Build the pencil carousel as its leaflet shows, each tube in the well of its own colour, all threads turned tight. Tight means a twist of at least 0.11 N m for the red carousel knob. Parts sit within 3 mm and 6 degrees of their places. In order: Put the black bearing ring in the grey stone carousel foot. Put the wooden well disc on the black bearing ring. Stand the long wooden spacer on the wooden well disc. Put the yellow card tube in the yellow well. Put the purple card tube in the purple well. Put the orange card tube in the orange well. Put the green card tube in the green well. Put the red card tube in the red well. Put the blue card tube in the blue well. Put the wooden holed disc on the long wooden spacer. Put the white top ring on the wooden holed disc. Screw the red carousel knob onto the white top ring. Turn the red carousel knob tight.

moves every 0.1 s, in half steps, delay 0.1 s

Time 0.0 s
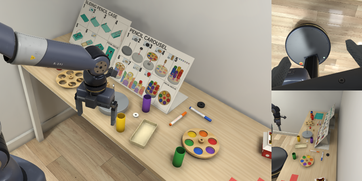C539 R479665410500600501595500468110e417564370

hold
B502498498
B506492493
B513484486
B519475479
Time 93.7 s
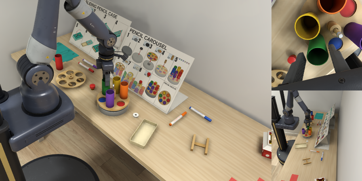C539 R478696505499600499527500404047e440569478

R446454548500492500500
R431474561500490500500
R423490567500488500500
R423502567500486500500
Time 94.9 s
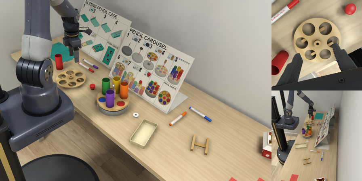C539 R431693546500600499553499415061e421569492

R423518569502486502500
R425516567502488502500
R429516563502490500500
R435514555502490500500
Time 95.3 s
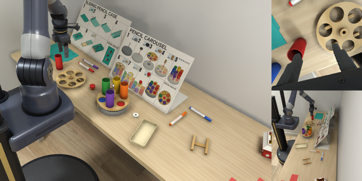C539 R415697560500600500561500421061e415574503

R452510540
R471504527500496502500
R487502511
hold
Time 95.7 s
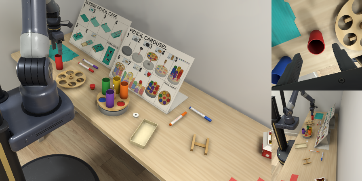C539 R405699569500600500565500424061e410578511

hold
hold
hold
R502514498
R504532498
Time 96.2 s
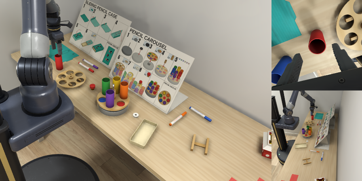C539 R405699569500600500565500424061e410578511

R504544498
R502546498
R502540498
R500530498
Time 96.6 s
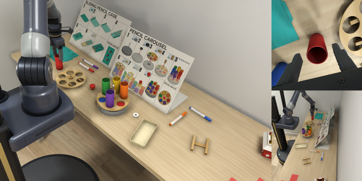C539 R406710569500600500565500424061e409584518

R500516498
hold
hold
R502498498502500500475
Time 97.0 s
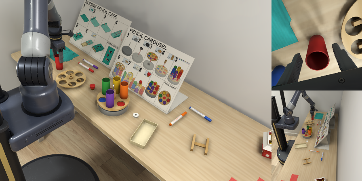C539 R406712569500600500565500424061e409585519

hold
hold
hold
hold
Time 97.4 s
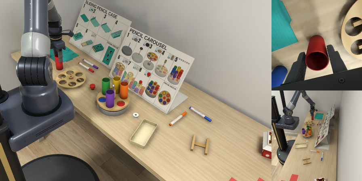C539 R406712569500600500565500424038e409585519

hold
hold
R500498498500500500497
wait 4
R500478498
R502454496
R510426490
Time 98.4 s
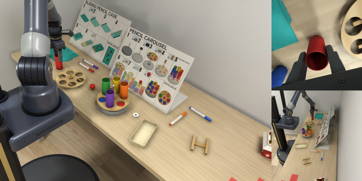C539 R406711569500600500565500424038e409584518

R519408481
R534402467
R548412454
R563428443
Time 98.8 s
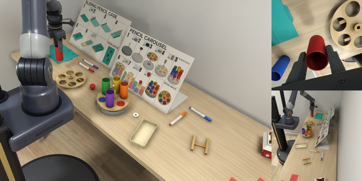C539 R410692565500600501565501424038e412574504

R571442435
R577454429
R579464426
R581474426
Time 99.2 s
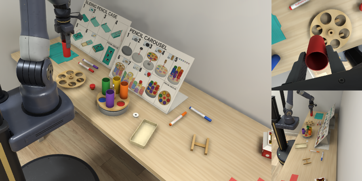C539 R425679552500600501565501424038e417567486

R583478426
R584480424
R584480424
R586480424498502500500
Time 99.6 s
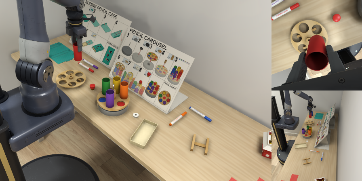C539 R442674536499600501565501424038e418564472

R584480424
R584480424
R583480426
R585480426
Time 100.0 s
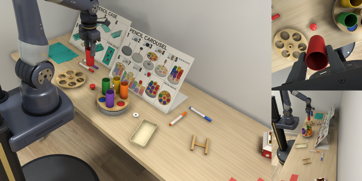C539 R460669519499600501564501423038e417563464

R585482426
R586492424
R583504426
R581524428
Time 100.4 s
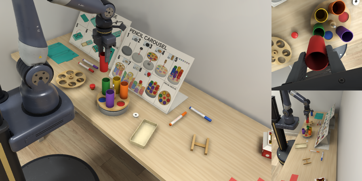C539 R478666503499600501564501423038e418563463

R577546433
R560572449
R546592462
R527600477
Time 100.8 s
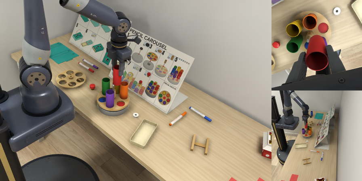C539 R494675489500600501564501423038e431565466

R515596489
R506576496
R500550498
R498522500
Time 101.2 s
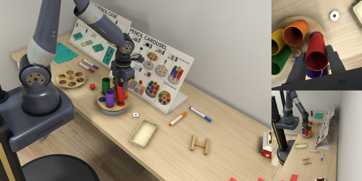C539 R498694486500600500564500423038e447570471

hold
R500500500
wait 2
R502504500
R502508500
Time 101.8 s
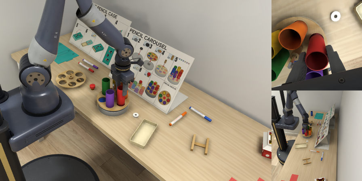C539 R498697486500600500564500423038e449571471

R502508500
R500508500
R500510500
R498510498
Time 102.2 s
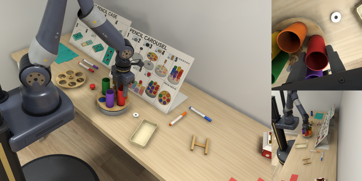C539 R498699486500600500564500423038e451572472

R498508498
R500506500
R500504500
hold
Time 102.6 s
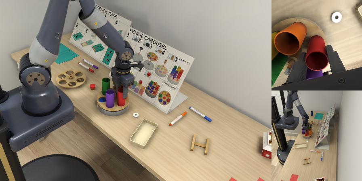C539 R498701486500600500564500423038e453572472

hold
R500502498500498500509
hold
R498500500500500500500
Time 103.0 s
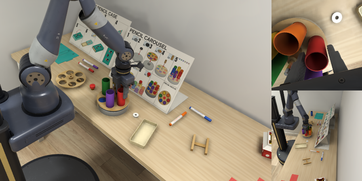C539 R498702486500600500565500424046e453572472

hold
hold
hold
R500480500
R498458502
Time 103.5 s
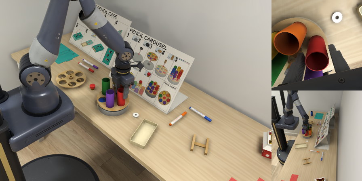C539 R498701486500600500564500424047e452572472

R485436511500496500500
R469422523500492500500
R446432540500488500500
R429454555500486500500
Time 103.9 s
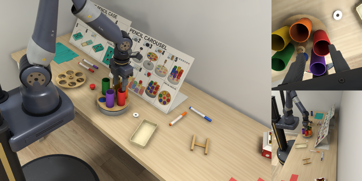C539 R495689489500600500567500426047e441567470

R419476562500484500500
R415492564502482500500
R417504566502480502500
R417510566500480502500
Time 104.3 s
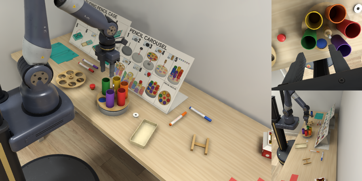C539 R478682502501600500575499434047e427564469

R415514566500478502500
R417514566502478500500
R417516566502478500500
R415516566502476502500
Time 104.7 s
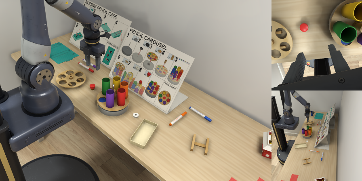C539 R460685516501600500585499447047e423564472

R417514566500476502500
R417514568500476502514
R415516568502476502500
R417516566502476502500
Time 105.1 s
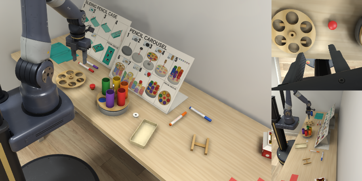C539 R441688531500600499593499463050e421565479

R417516566502476500500
R417514568502476500500
R417514568500478502500
R417516568500478502500
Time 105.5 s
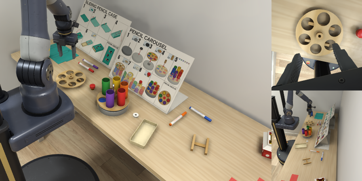C539 R423691545501600500598499480061e417568490

R417516568502478502500
R417514566502478502500
R415514566500478502500
R417514566500480500500
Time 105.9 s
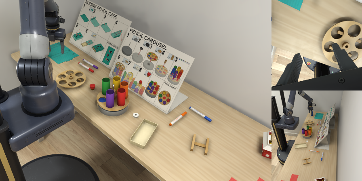C539 R402694562500600500600500498061e408575505

R417514566502482500500
R419514564502484502500
R421512560502486502500
R429510555500488502500
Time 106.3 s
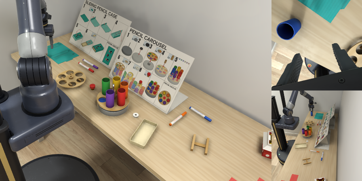C539 R386697574500600500599500510061e401581513

R448508540500490500500
R469506527502494500500
R485500511
R496498502
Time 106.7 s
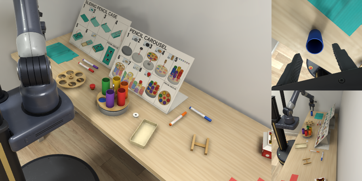C539 R374699584500600500598500517061e394588520

hold
hold
R502516498
R502532498
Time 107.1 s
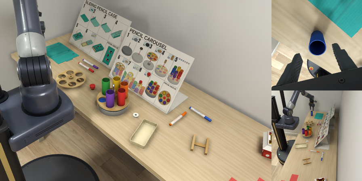C539 R374700584500600500598500517061e394589521

R502544498
R502546498
R502542498
R502532498
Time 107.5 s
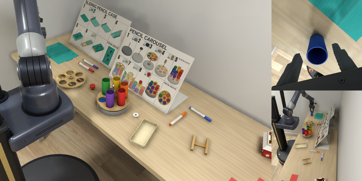C539 R374709584500600500598500517061e393592524

R502516498
R500504498
R500498498
R500498498500500500475
hold
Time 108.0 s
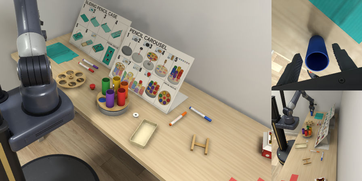C539 R374713584500600500598500517061e392594526

hold
hold
hold
hold
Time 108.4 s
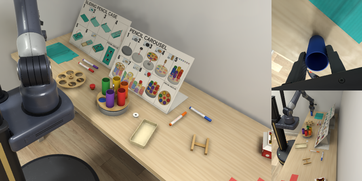C539 R374713584500600500598500517038e392594526

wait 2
R502480498
R508462494
R533452481
R562450467
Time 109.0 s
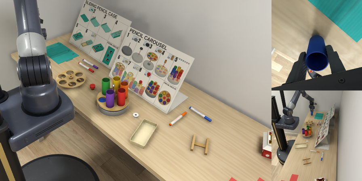C539 R375709584500600500598500517038e393592524

R580456456
R590464448
R593470444
R591470442
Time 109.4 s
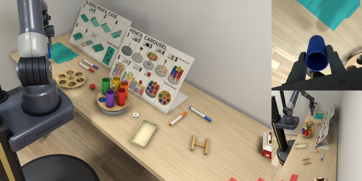C539 R391699575500600500598500517038e403582515

R591470440
R589470438498500500500
R587470436
R585470434
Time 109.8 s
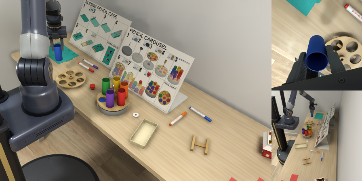C539 R410693563499600500598500517038e412574503

R583470432
R583470430
R581468428
R577470425
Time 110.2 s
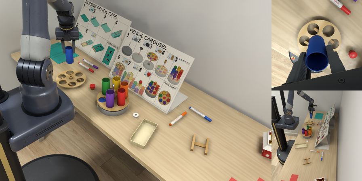C539 R429687548499600500598501517038e419568489

R576470423
R576470421
R574470421
R572470419
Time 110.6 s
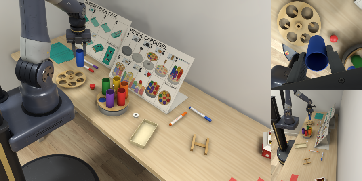C539 R445680532500600500598500517038e420564475

R570470417
R568470417
R566470413
R562474415
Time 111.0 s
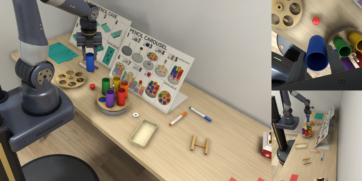C539 R460674514500600501598500517038e417563464

R556490422
R549512430
R536552448
R526584463
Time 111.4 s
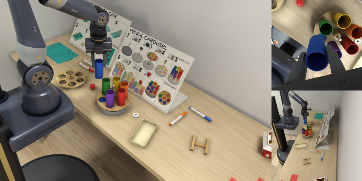C539 R472672497500600501598500517038e415563461

R515598481
R508594492
R502572498
R500546498
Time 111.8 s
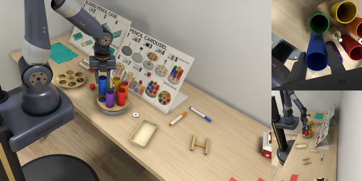C539 R476691492500600500598500517038e431565469

R500522500
hold
hold
hold
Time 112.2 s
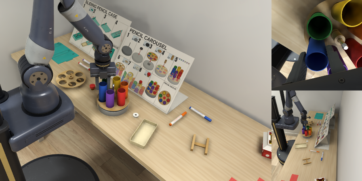C539 R476698492500600500598500517038e437567472

R498502498
R498506498
R498510498
R498510498
